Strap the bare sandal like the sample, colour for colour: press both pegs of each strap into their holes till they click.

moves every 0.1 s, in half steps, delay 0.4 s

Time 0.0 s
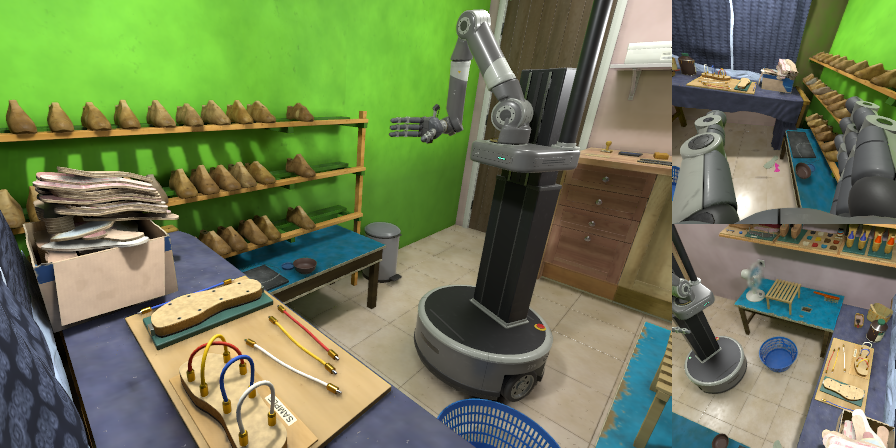C521 R578536624418510444443485581152t500408676i530590678m500590678r470590678e634434638

hold
Ri500503499r500503499
Ri500513494r500513494
Ri500520490r500520490
Ri500528483r500528483
Ri500522485r500522485
Ri500512491r500512491
Ri500506495r500506495
Ri500503497r500503497
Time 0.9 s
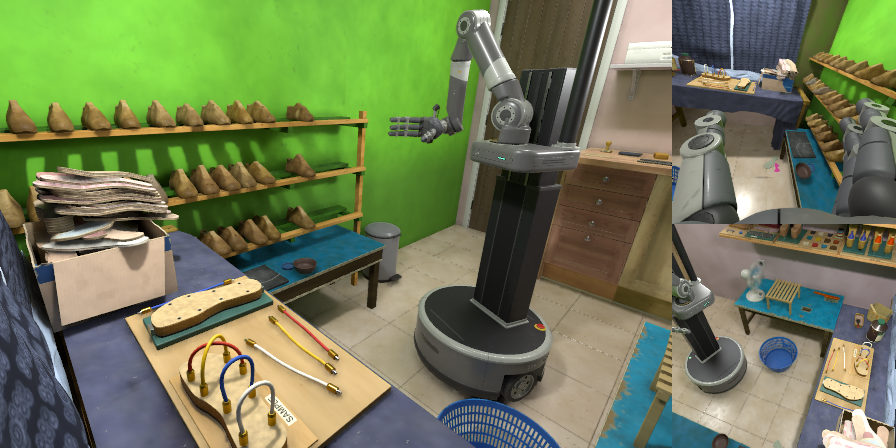C521 R578536624418510444443485581152t500408676i530605671m500590678r470605671e634434638

Rt500501500m500499500
R500502496503496499500t500509500i500502498m500491500r500502498
R501504489504490497500t500512500m500488500
R500504478508482497500t500511500m500489500
R498508466513472495500t500509499m500490499
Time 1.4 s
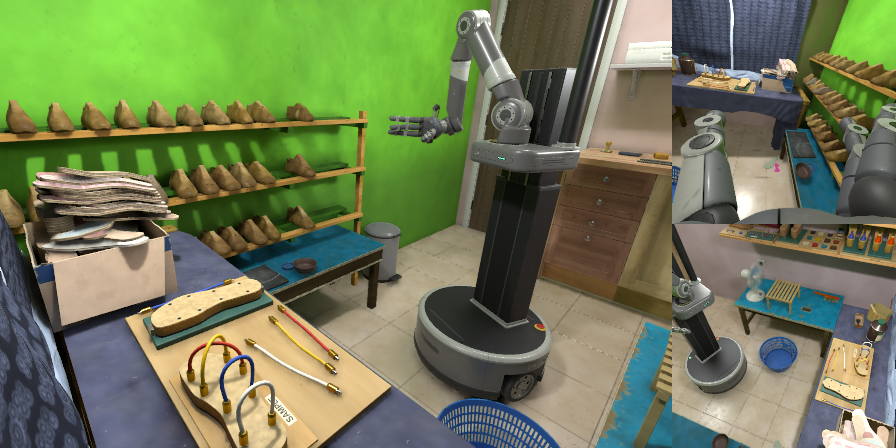C521 R578536624418510444443485581152t500407676i530622659m500590678r470622659e634434638

R500510458519466493500t500507499m500490499
R499510455520462494500t500507499m500496499
R499510455520462494500t500507500m500496500
R499510455522460495500t500499501m500494501
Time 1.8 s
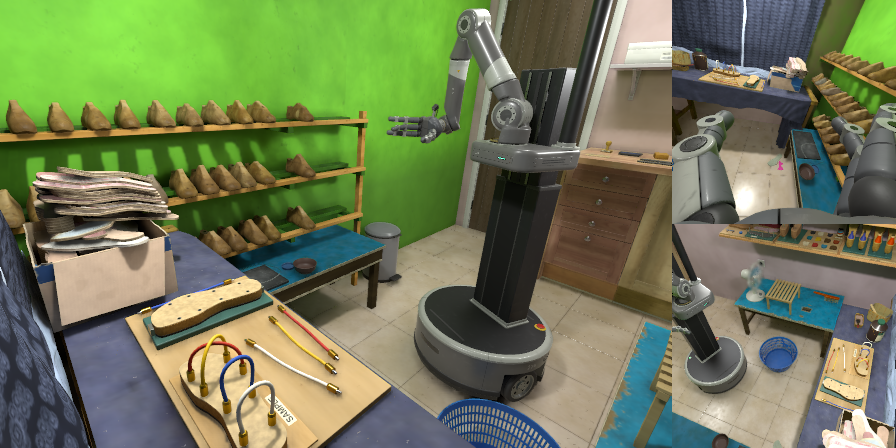C521 R579537620424514436435482574134t500419676i530622660m500577679r470622660e633433637

R500508453523460498500t500506502i500499500m500480501r500499500
R498506453523460498500t500502500i500503497m500499500r500503497
R498506453525460499500t500506500i500503497m500496500r500503497
R500508453527460500500t500501499m500510499
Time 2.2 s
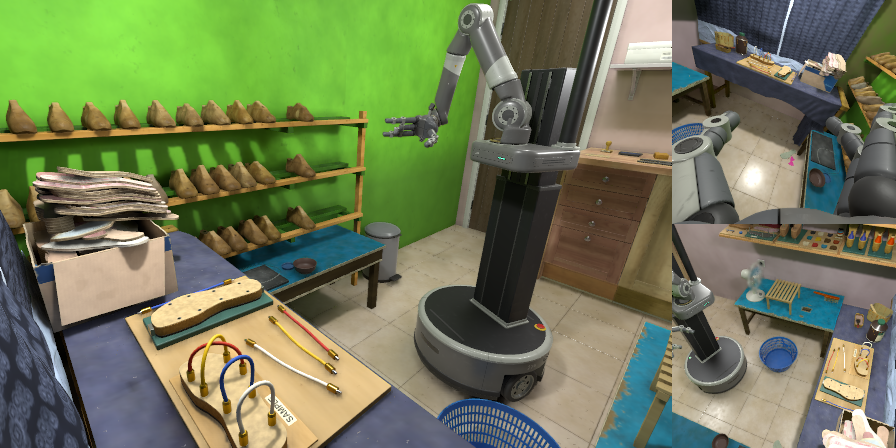C521 R579540610446528421416476549119t500427676i530622660m500569678r470622660e632431630

R501508452526460501500i500505496r500505496
R499508451528460502500
R499508451529460505500i500505496r500505496
R501506447528458507500
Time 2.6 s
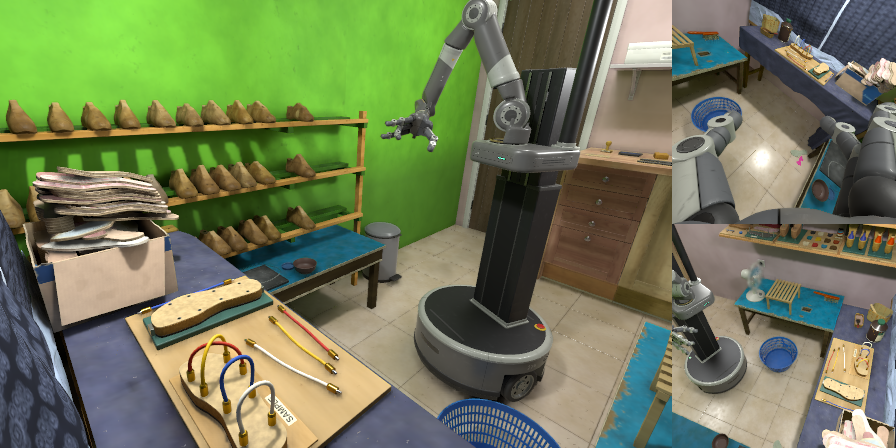C521 R579542599473544415406471515108t500430677i530620661m500561679r470620661e632428621

R501506447530458508500
R500508445531458510500
R499508442530456512500i500502498r500502498
R500510440531456515500
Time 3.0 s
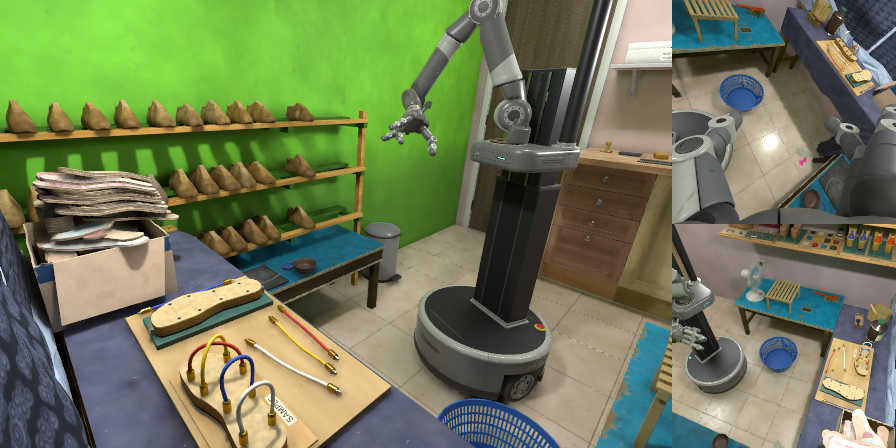C521 R580545588497561421407469479114t500430676i530624657m500567678r470624657e634425612

R502510436532454517500
R501510432531454519500
R501510428531452524500
R501512423529450527500
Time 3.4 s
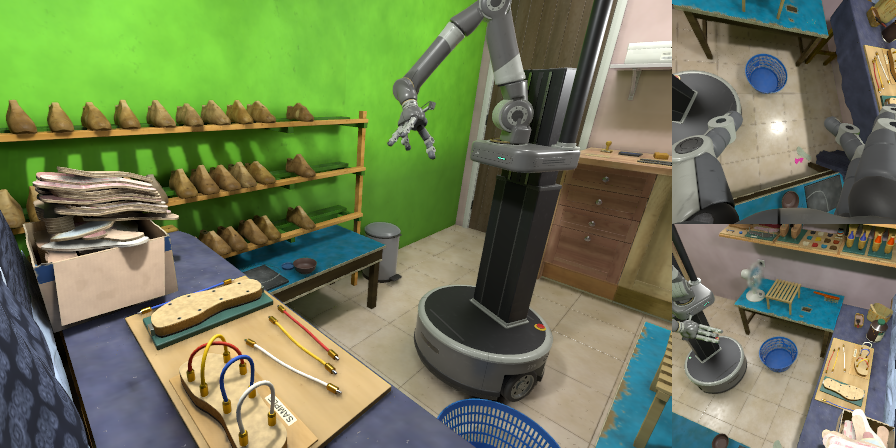C521 R580547576516578440423471443114t500430676i530623659m500568678r470623659e637423603

R502512417527450531500
R502514412526448534500
R501516405522446537500
R502518399519446540500
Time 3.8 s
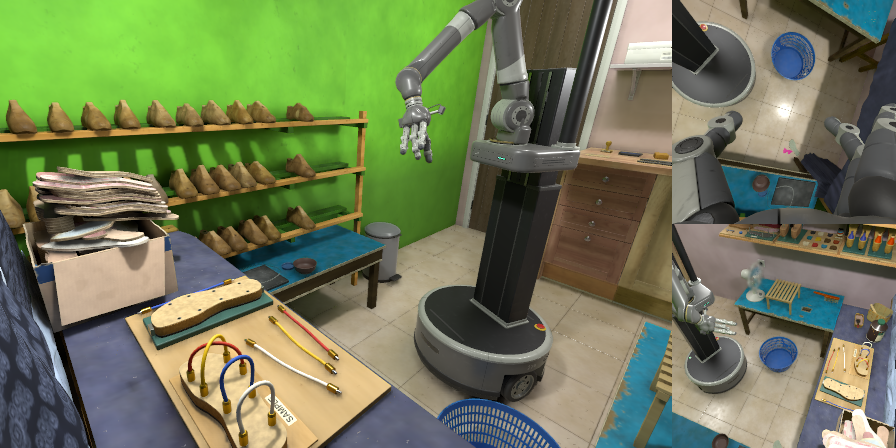C521 R580550562519592467454479414114t500430676i530623659m500568678r470623659e641422595

R503520397514450540500
R501522401506454538500
R501520419501462529500
R502514445501474521500
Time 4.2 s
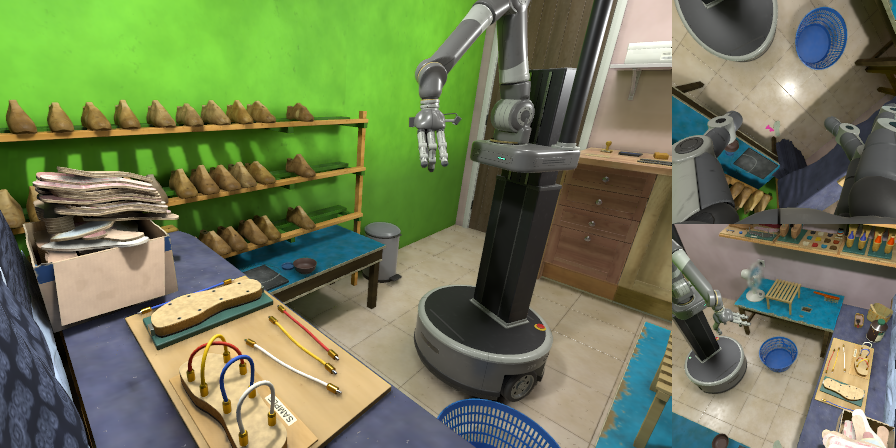C521 R580553542502599490497490401114t500430676i530623659m500568678r470623659e644421588

R501508474499486511500
R501504494
hold
hold
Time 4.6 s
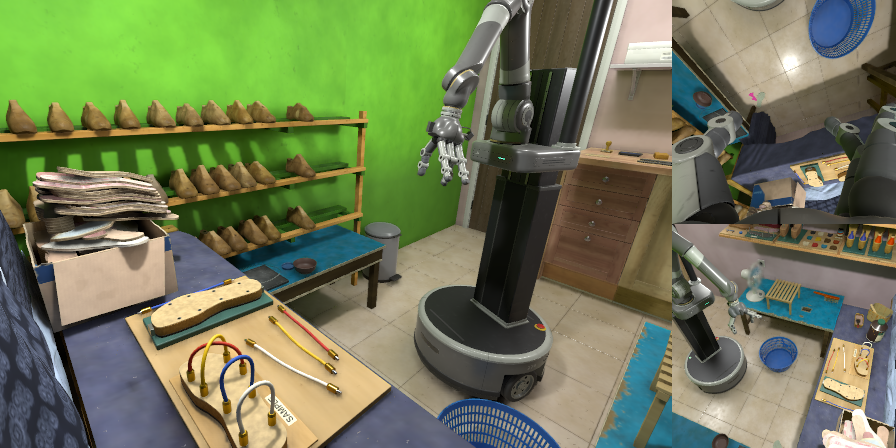C521 R580558522480598493530499405114t500430676i530623659m500568678r470623659e644422579

hold
hold
hold
R499500502
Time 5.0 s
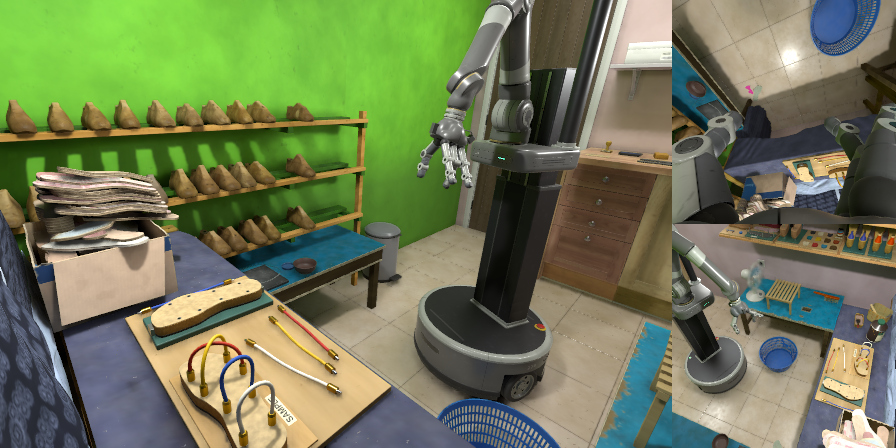C521 R580558520478597492534500406114t500430676i530623659m500568678r470623659e644423578

R499500502
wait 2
B500500498
B500500489
B500500472
R498500504 B500500455
B500500444
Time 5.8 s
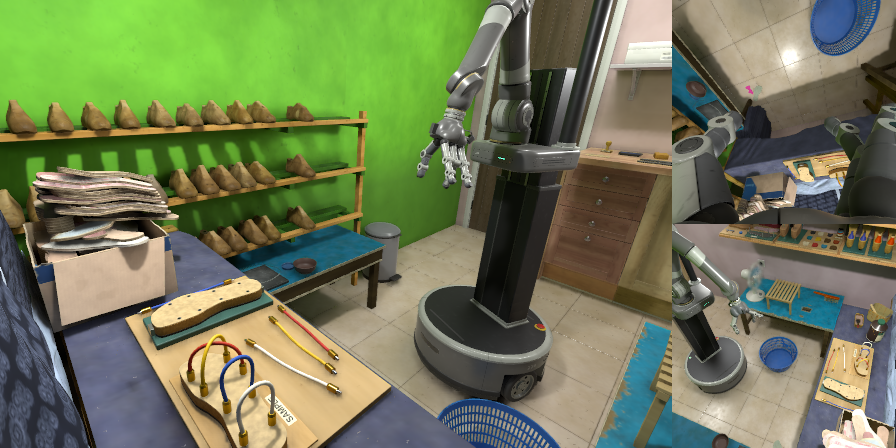C521 R580558520478597491534500406114t500430676i530623659m500568678r470623659e644423578

B500500439
R500500500 B500500439
B500500447
B500500460
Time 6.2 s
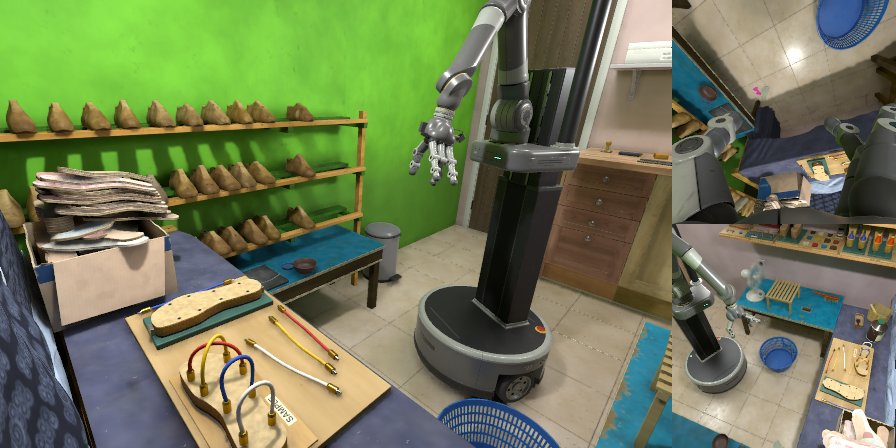C521 R572558531477597494524500403114t500430676i530623659m500568678r470623659e642423581

B500500477
B501500493
R501500496 B505500504
R500500498 B512500509
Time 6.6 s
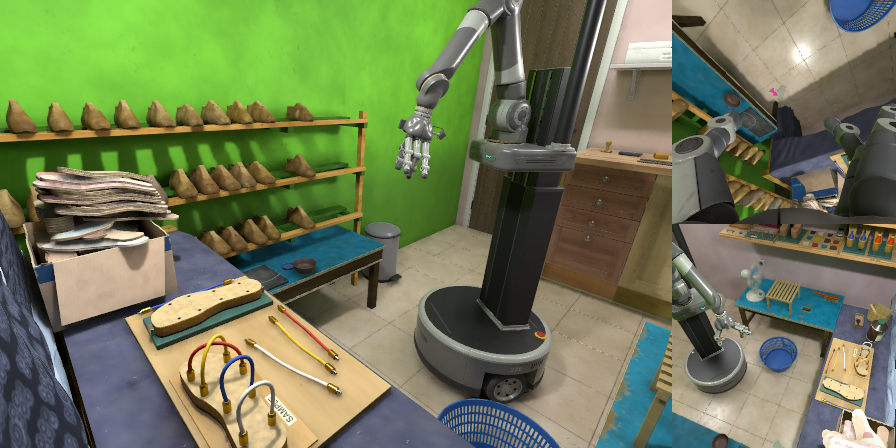C521 R561558551476597498507499400114t500430676i530623659m500568678r470623659e639423589

B519500512
B525500514
B530501518
B536501522
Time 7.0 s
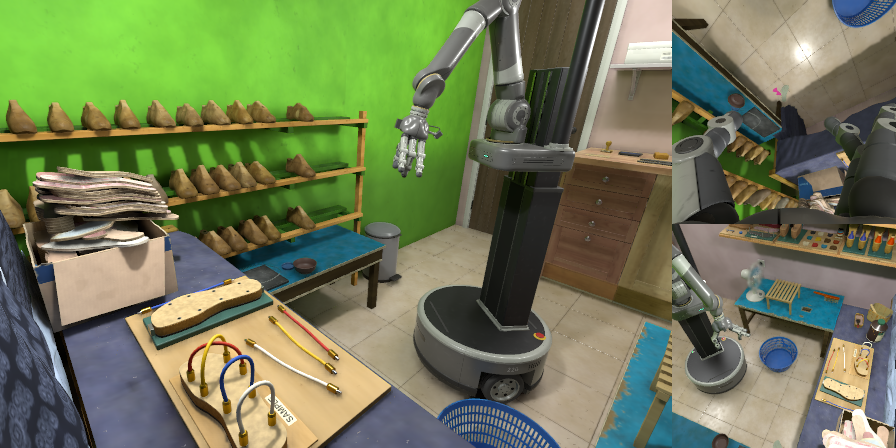C521 R559558553476597498506499400114t500430676i530623659m500568678r470623659e638423591

R500500498 B542501523
B547501526
B552501530
B556502532
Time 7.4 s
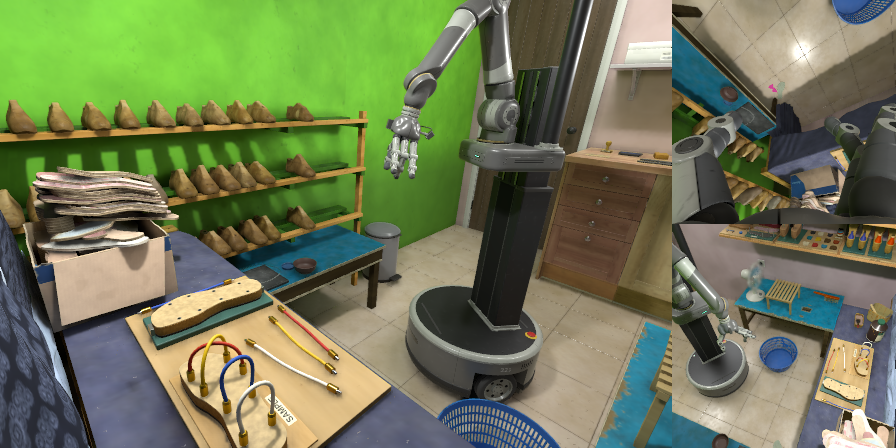C521 R550558546476597497511499401114t500430676i530623659m500568678r470623659e628423588

B560502535
B563502535
B566502537
B568503539
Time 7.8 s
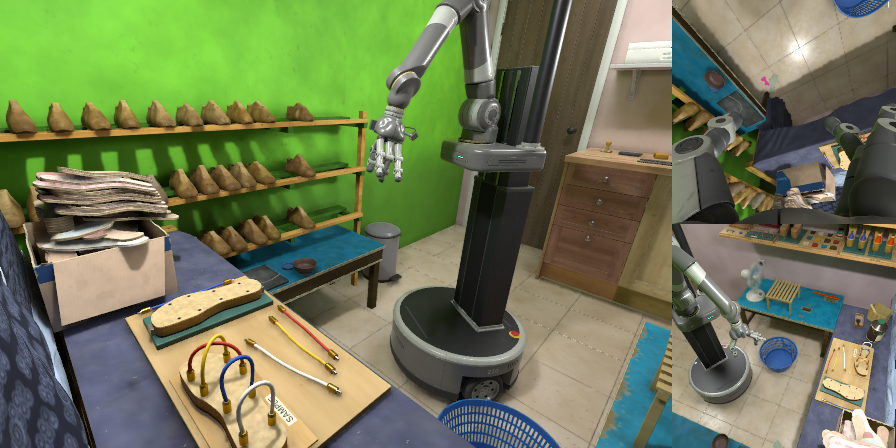C521 R534558532476597495519500402114t500430676i530623659m500568678r470623659e609423581

B570503540
R501500498 B571503539
B572503540
B571503540
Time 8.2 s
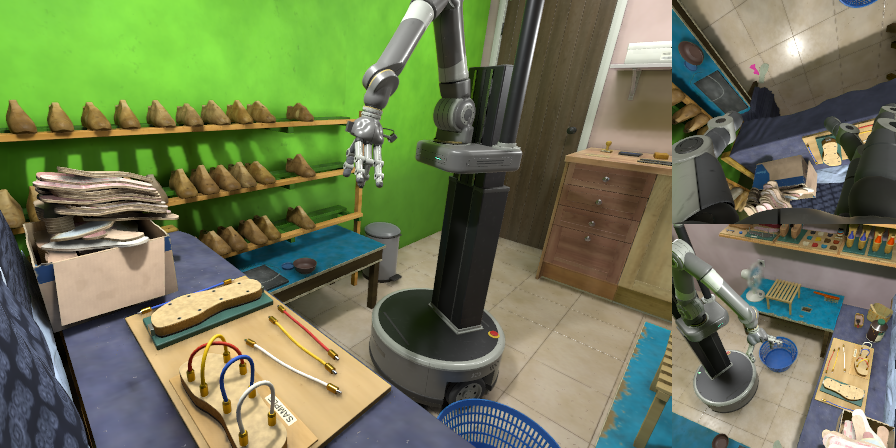C521 R515558512477597492530500405114t500430676i530623659m500568678r470623659e584423569

B571503540
B570503539
B568503538
B565502536
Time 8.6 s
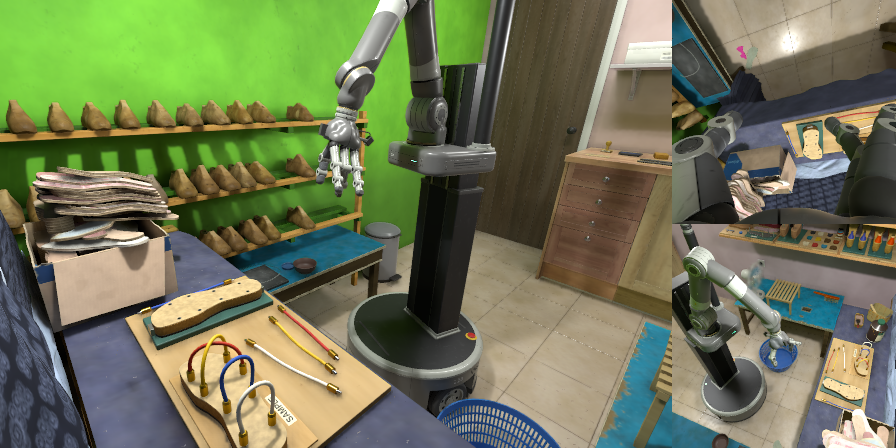C521 R496558487478597490542500409114t500430676i530623659m500568678r470623659e558423552

B563502534
B559502534
B555502532
B551502529
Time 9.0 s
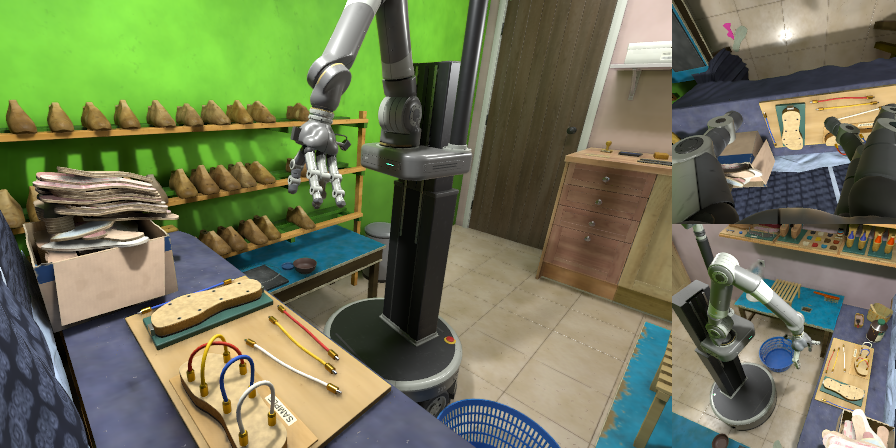C521 R482558460480597487553500415114t500430676i530623659m500568678r470623659e535423533

B546502526
B541501522
B535501518
R499500501 B529501516
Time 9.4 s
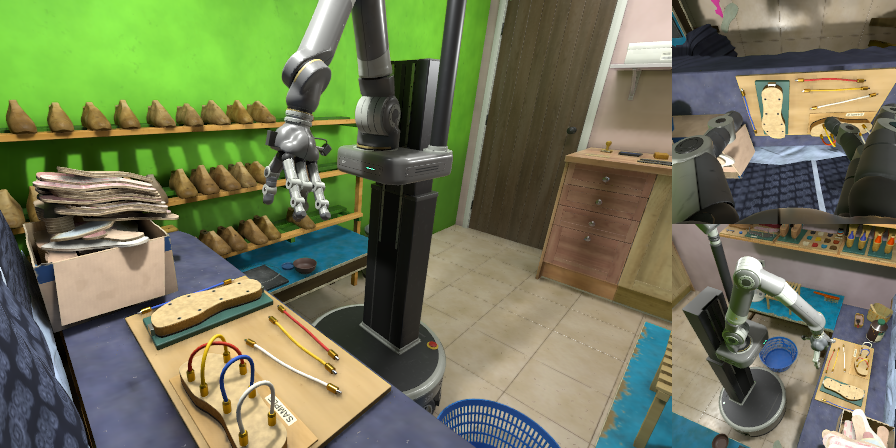C521 R472558437481597485561500421114t500430676i530623659m500568678r470623659e517423514

B523501513
R500498503 B517501509
B511501506
hold
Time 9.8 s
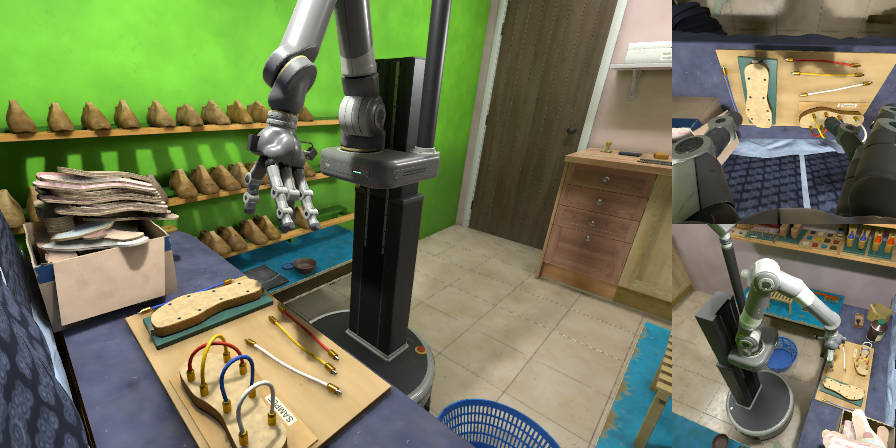C521 R467558421482597484567500425114t500430676i530623659m500568678r470623659e505423500

hold
hold
hold
hold
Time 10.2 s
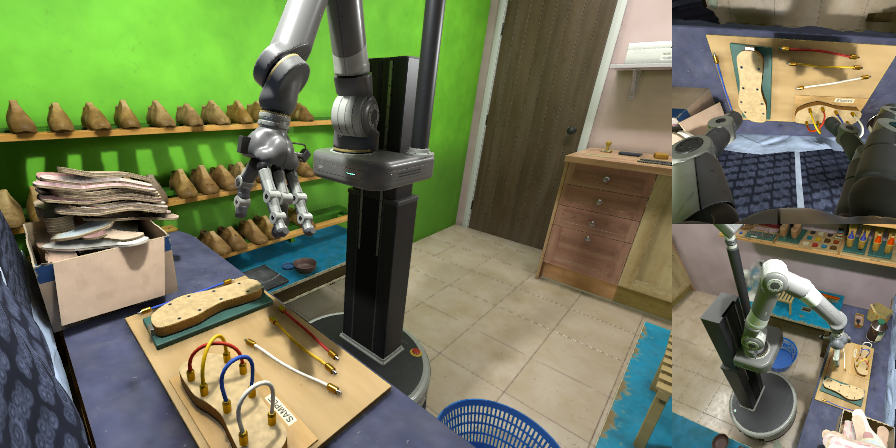C521 R464558415483597484568500427114t500430676i530623659m500568678r470623659e501423494

hold
hold
hold
R493512501t500503499i500502498m500496500r500502498 B500500500
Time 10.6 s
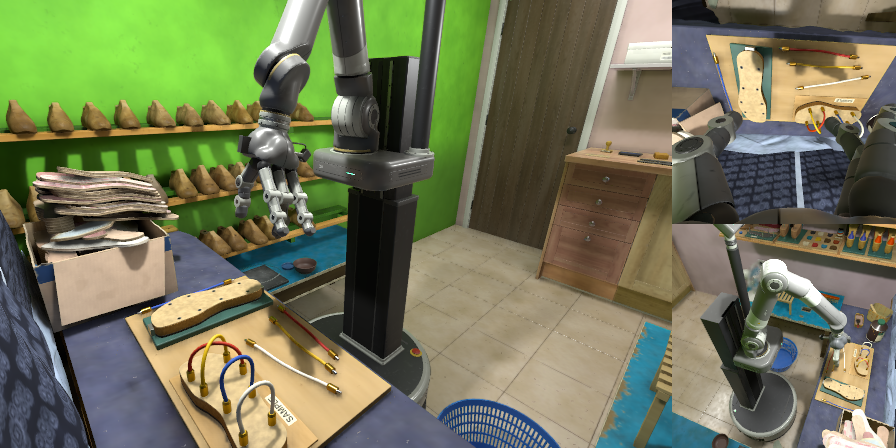C521 R464558415483597483568500427114t500430676i530623659m500568678r470623659e501423494

R483530505498500501500t500512499m500488500
R470552508497502503500t500511500
R458566513497502503500t500504501i500501499m500492501r500501499
R447574515497502505500t500497500i500503497m500497500r500503498
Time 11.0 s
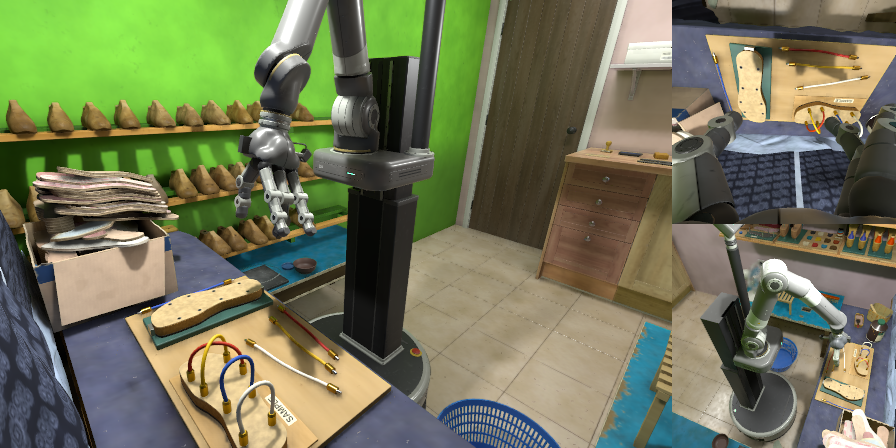C521 R465559415483597483568500427114t500430676i530623659m500568678r470623659e501423494

R442578516495504507500t500498500i500503497
R441578517494504505500t500502500
R441578517494502505500t500506500
R442578516495502507500t500508500i500502498m500490500r500499501
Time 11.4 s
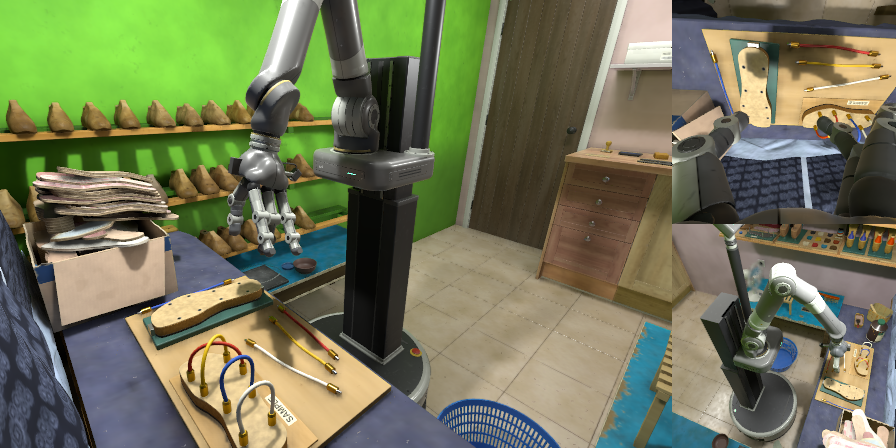C521 R457571417481597482567500426094t500439676i530622660m500556678r470622660e496426487

R448578514497502505500t500514499i500499501m500478498r500493506
R457570508497502505500t500501500i500503497m500498500r500501500
R466560503t500498500i500505496m500509501
R479546497m500514501
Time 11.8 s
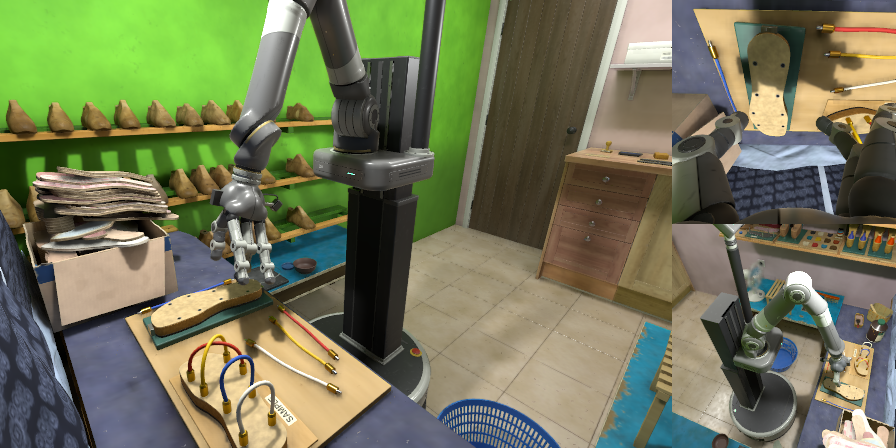C521 R444588421477595479566499424092t500440676i530621660m500555678r470624657e488434474

R486538493
R492534494
R493528492
R495520494
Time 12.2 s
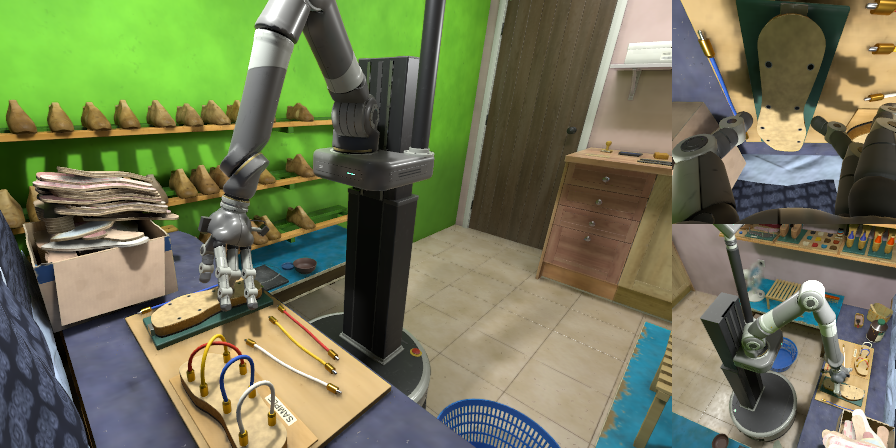C521 R435603422474594478564500424084t500444676i530622659m500551678r470624658e484446461

R495514497
hold
hold
R499506498
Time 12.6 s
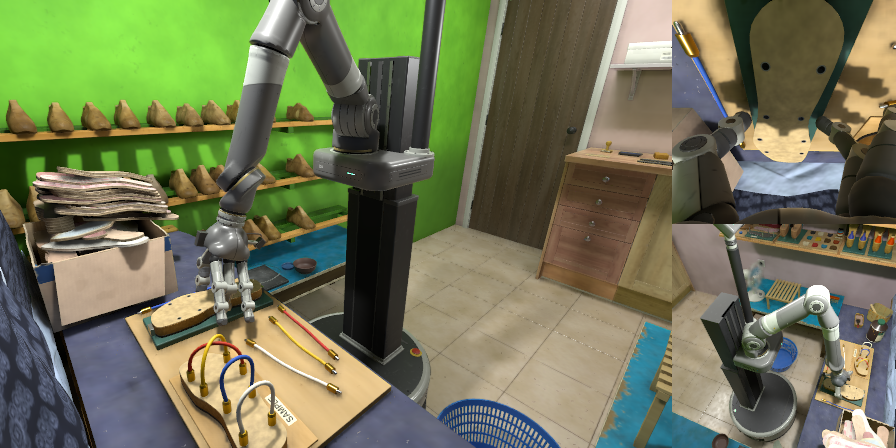C521 R433610420474594478565500424089t500443676i530625657m500555678r470624657e482452455

R499506498501502502500
hold
Rm500501501
hold
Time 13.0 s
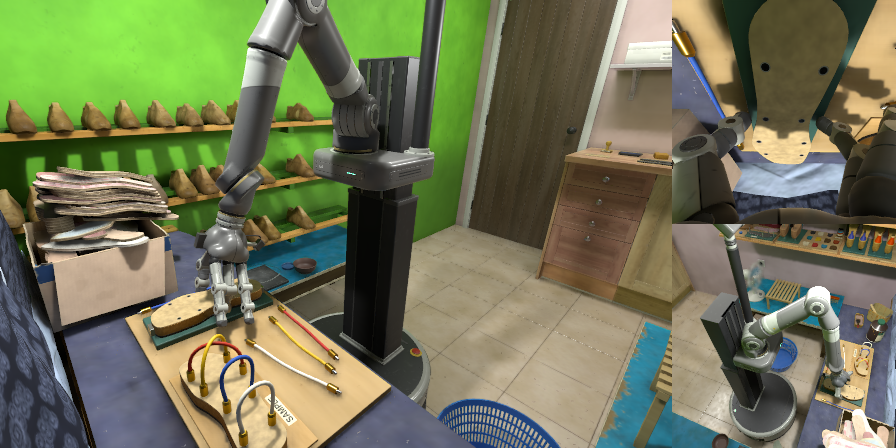C521 R433611420475594477565499424089t500443676i530625657m500555677r470624657e480453455

hold
Rt500508500m500491500
R497504497t500512495m500488495
Rt500507497m500494499
R497504500t500504500i500497502m500490501r500498502
Rt500509501i500494505m500484501r500493506
Rt500514500i500493506m500479499
R498504501i500492506m500479498r500492506
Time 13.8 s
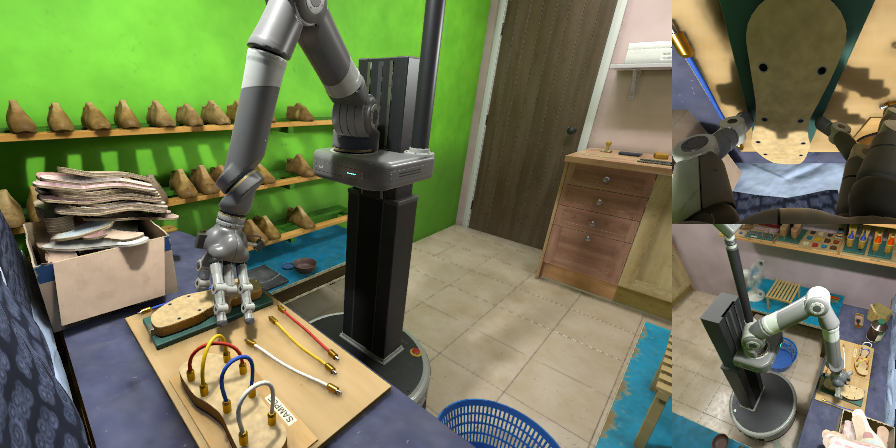C521 R433611420475594477565499424079t500448675i530625657m500551676r470625657e480454455

Rt500515499i500492506m500478497r500492506
R500502500t500515498i500492506m500477496r500492506
Rt500521497i500492505m500472492r500492505
R502498499501498502500i500492505m500472492r500492505
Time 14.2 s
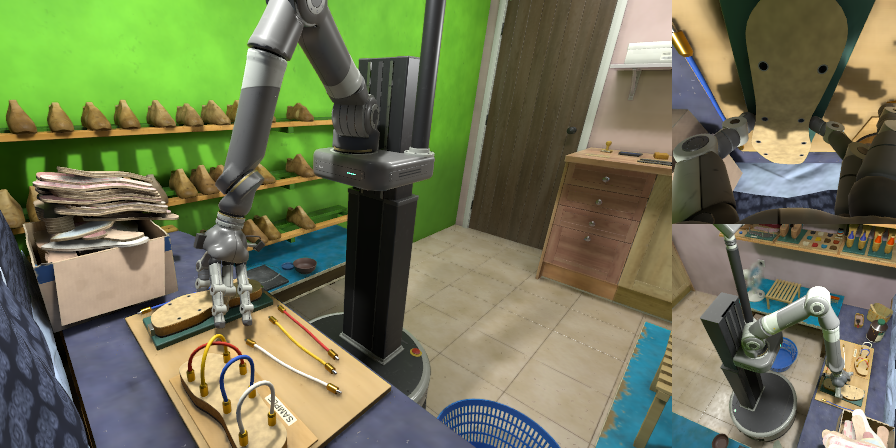C521 R433611420475594477564499424070t500451675i530620661m500544677r470620661e480454455

R505496496501494502500t500521496i500492505m500472492r500492505
R511494491501488502500i500492505r500492505
R518494484501482502500i500492505r500492504
R524494479500476500500
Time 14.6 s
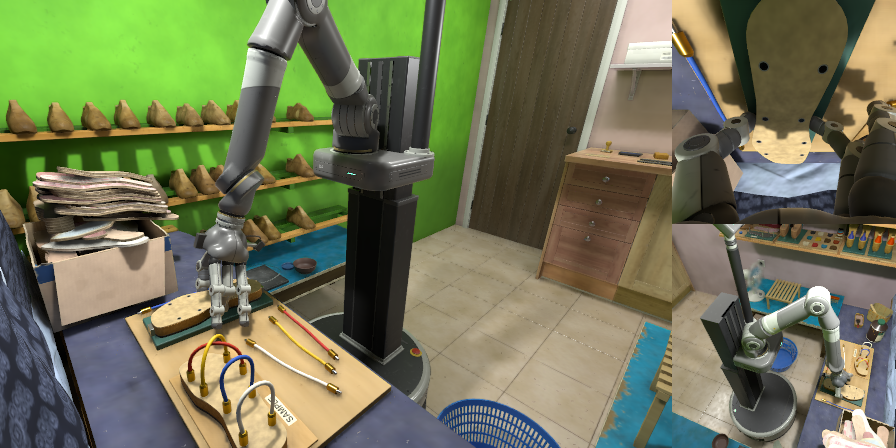C521 R433611420475594477564499423068t500451675i530610668m500543677r470610668e480454455

R527494476500474500500i500497501m500477494
R523498480500480500500m500479494r500496501
R519502486498484501500
R516502488t500523497i500497501m500480494r500498501
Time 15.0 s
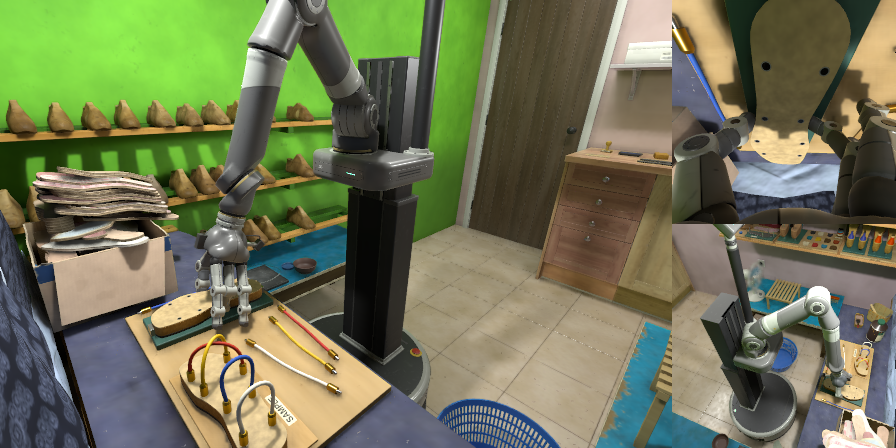C521 R433611420475594477568500427067t500450675i530601674m500540676r470601674e481453455

R514504488
R512504489
Rm500483496
Rt500526496m500479494
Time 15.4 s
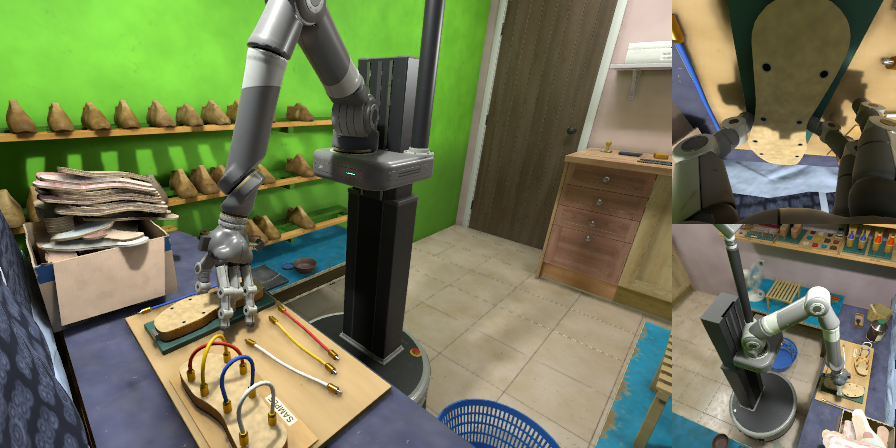C521 R436611418477594474575500434067t500448675i530597675m500538676r470595676e480453455

Rt500527496m500478494
Rt500521498m500483496
Rt500507500m500494499
R512502489t500499500m500501501
Rt500499500m500503502
Rt500499500m500505502
Rt500500501m500508502
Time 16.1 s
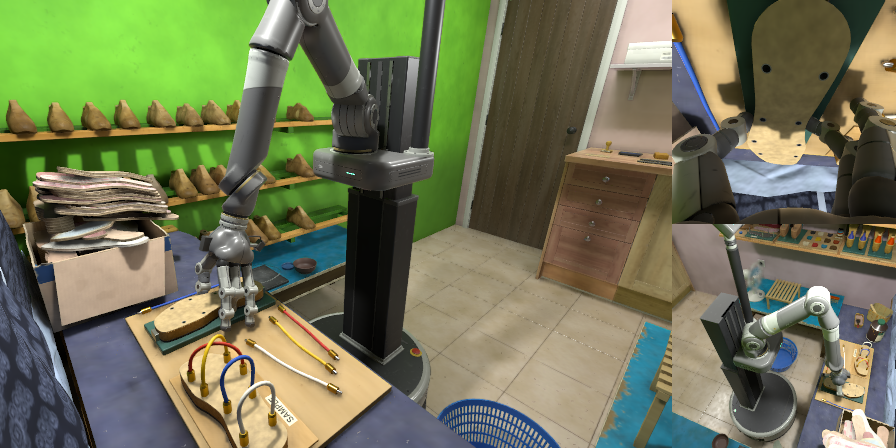C521 R436611418477594474575500434067t500447675i530595676m500537676r470595676e481454454

R505502493i500514492m500517503r500514492
Rt500503501i500517491m500523503r500517491
R503500495t500497501i500527483m500507501r500527483
R505496496t500504501i500514491m500494498r500514491
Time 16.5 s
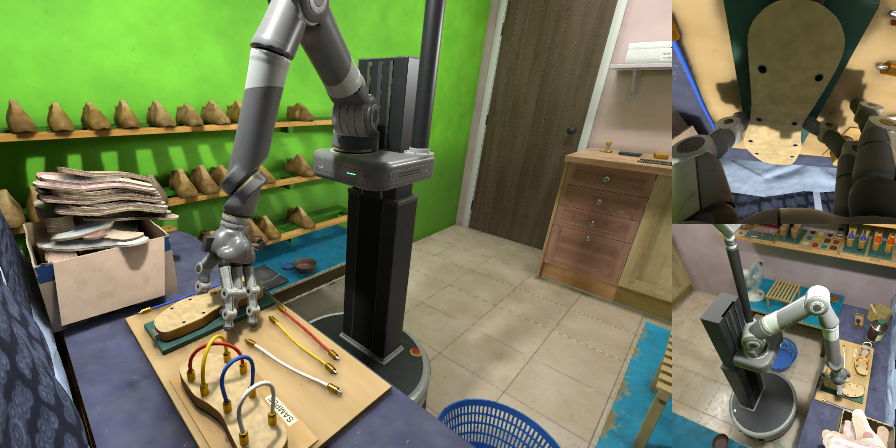C521 R437611417478594474577500436070t500441675i530595676m500535676r470595676e481453454

R506490498t500513500i500500499m500479494r500500499
R505476503t500517499i500494504m500476493r500494504
R509460508t500507499i500510491m500520503r500505496
R515446511t500507499m500528504
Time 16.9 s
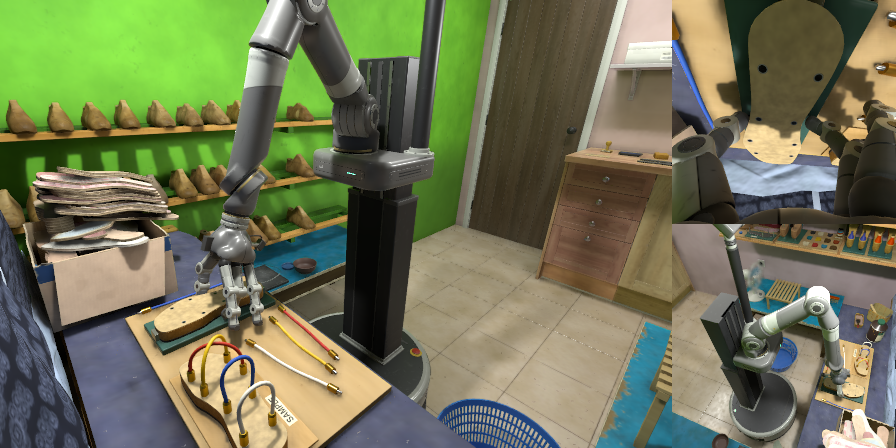C521 R438611417478594473577500436079t500439676i530613667m500541677r470613667e480453455

R516440512m500529503
R511460512t500501500i500508493m500511501
R504478507t500499500m500500499r500505496
Ri500503497
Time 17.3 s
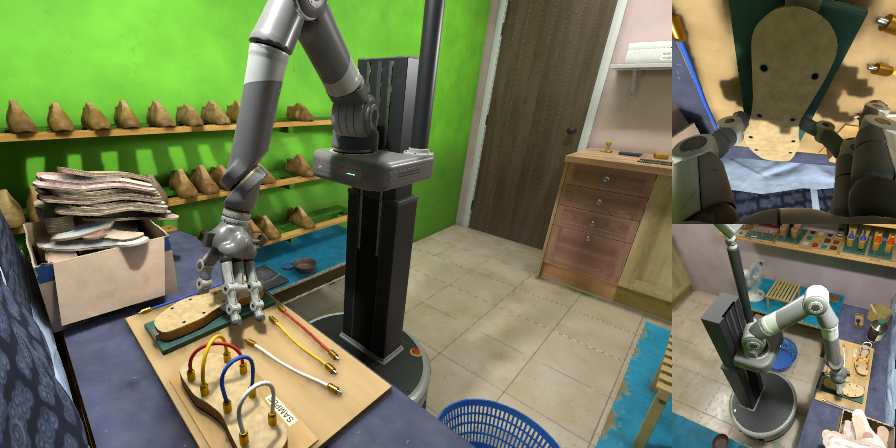C521 R438607418479594473577499437067t500441676i530612668m500532675r470611668e481450458

Ri500500499m500497500
R500500500i500499500r500503497
hold
hold
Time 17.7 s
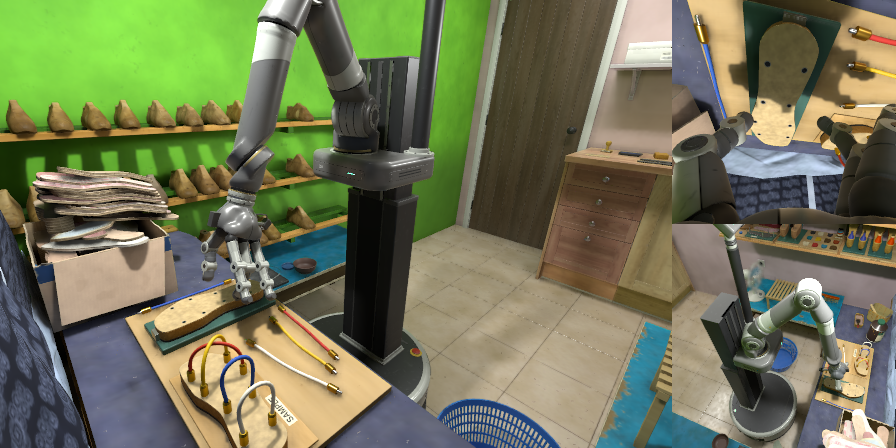C521 R441598420478594473578500437088t500446676i530624657m500557678r470622660e484442466

hold
hold
R500500497i500500501
hold
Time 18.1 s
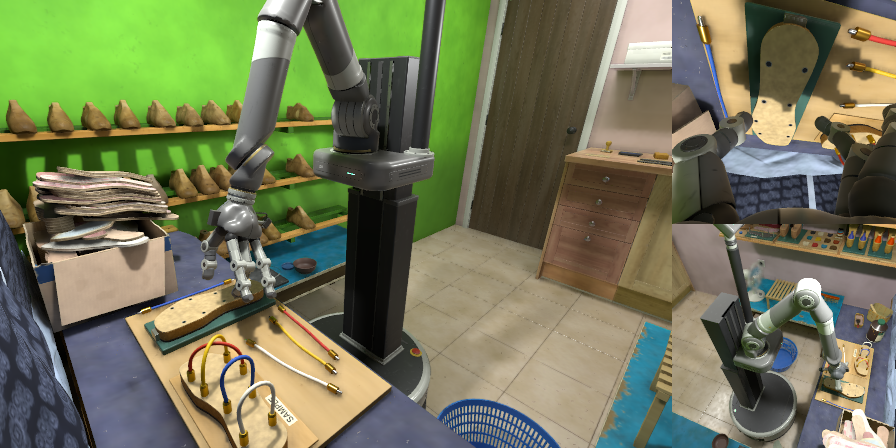C521 R441597420478594473578500437085t500445676i530624657m500554678r470622659e483442466

hold
Ri500499500
hold
Ri500501499
R493502498498500494500i500503497
R483502496495502491500i500503497
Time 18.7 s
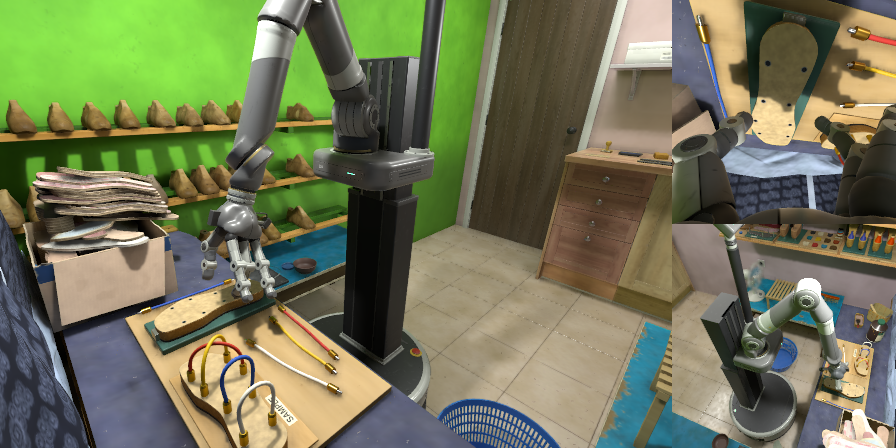C521 R441598420478594473578500437085t500445676i530625657m500554678r470622659e483442466

R473504494491502489500i500504496
R474504491489502488500
R474504491489502488500i500505496
R472504492489502488500
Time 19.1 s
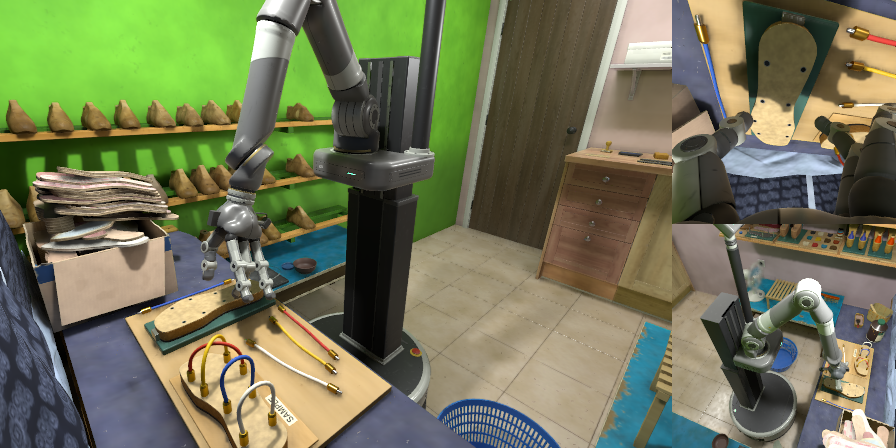C521 R441598419480594473578498437085t500445676i530621660m500554678r470622659e480442468

R471506491488502486500
R470508489488502486500
R467508489488502486500
R471512488488502486500
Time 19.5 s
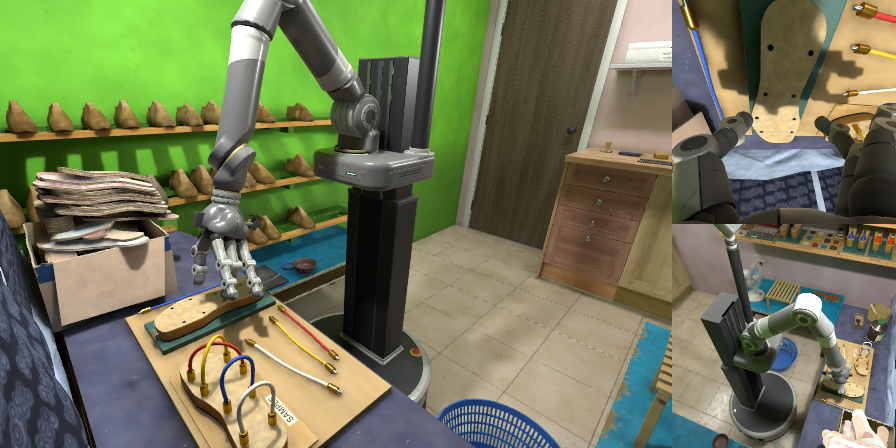C521 R435599418487593467576488436085t500445676i530621660m500554678r470622659e464445478

R475518490489502491500
R484524490493502495500
R494526487497500497500
R502520487
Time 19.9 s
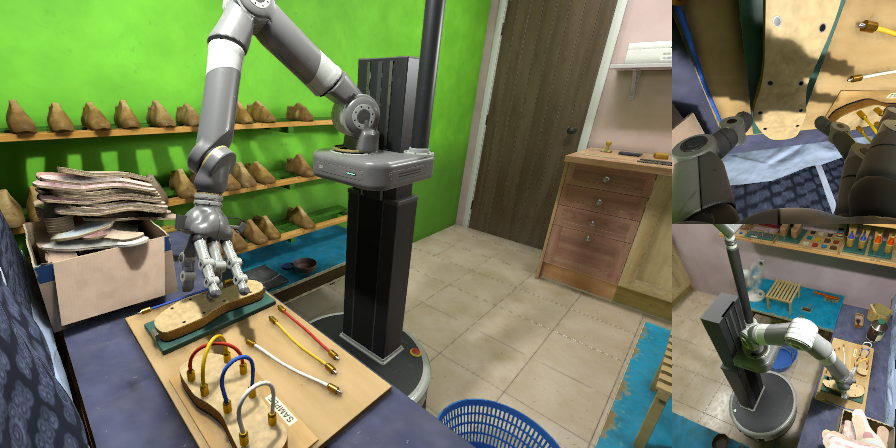C521 R429600415495591460573476436085t500445676i530625657m500554678r470622659e446453494

R506512489
R512504489
R515502487
R517502485
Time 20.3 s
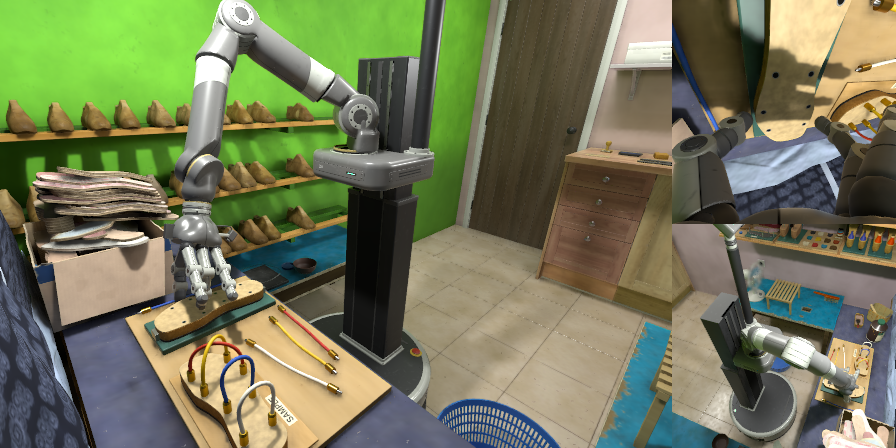C521 R425605412499589455571469437085t500445676i530625657m500554678r470622659e437463500

R519500486
R518498487t500506501
R518492490t500508501
R519478497t500511501
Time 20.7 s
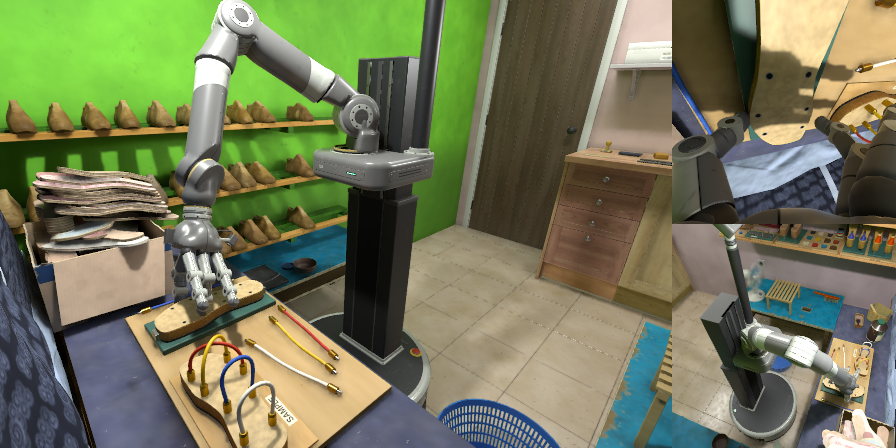C521 R426606410499589455571469437089t500441675i530625657m500554678r470622659e438463496

R520460501t500514501
R524442503t500517501
R525434502t500519500
R518452503t500506500
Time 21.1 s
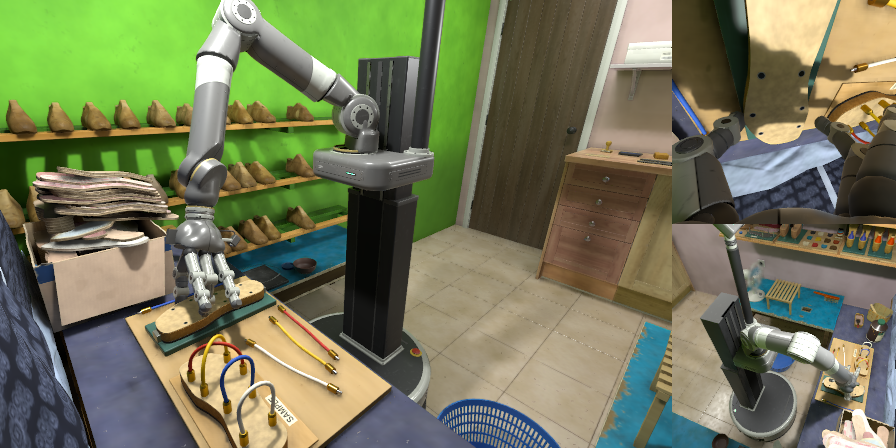C521 R428605409498590456571470437095t500436675i530625657m500554678r470622659e440461494

R508470503t500497500
R504482502t500494500
R501492502
hold
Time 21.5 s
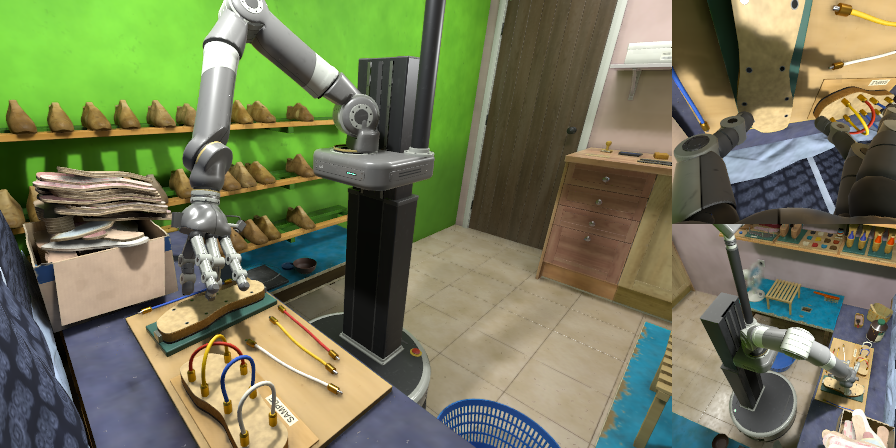C521 R433594409499589455571469437082t500448676i530625657m500554678r470622659e443454499

R502500499
R502500499
hold
hold
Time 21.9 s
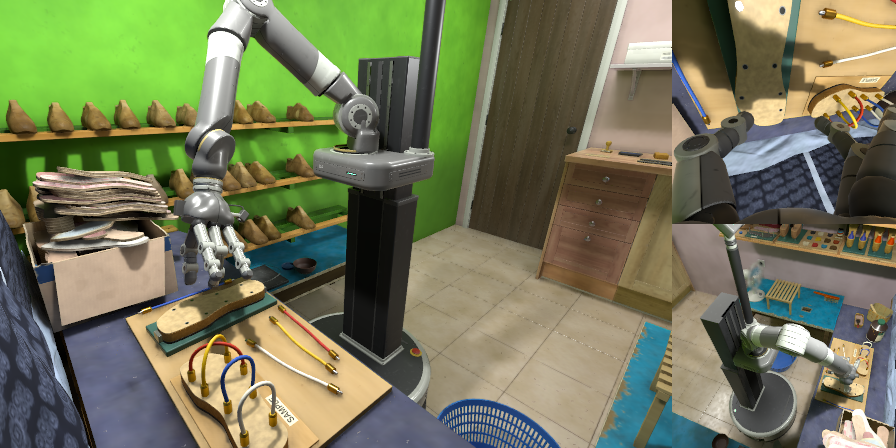C521 R434590410499589455571469437085t500446676i530625657m500554678r470622659e445451502

R503500500500502500500t500500499r500503497
R513500497499506496500t500509496m500491497
R527500492498514489500t500512492m500488493
R550500488497528476500t500512490m500488490r500503497
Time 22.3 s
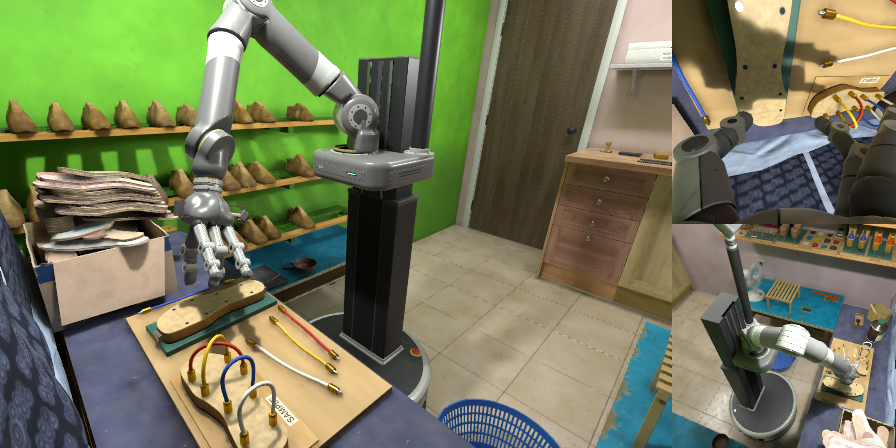C521 R434590410499589455571469437085t500445676i530625657m500554678r470622659e445451502

R571496483497540466500t500508491
R581494480498548459500t500505493m500496493
R582494478499550456500m500496493
R584496480499550453500t500501497
